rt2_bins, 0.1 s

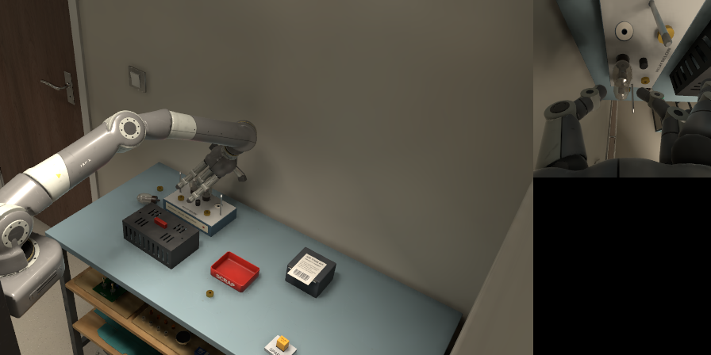R 765 -197 145, 13 48 -87, -97 26 0, 51, tips 0 -39 176, 30 124 157, 0 36 178, -30 122 160. Base. Camera -629 -861 1272, 77 25 -58, 37 -93 9

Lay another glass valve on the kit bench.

0 128 128 118 127 129 129 169 128 128 128 128 128 128 128 128 128 128 128 128 128 128 128
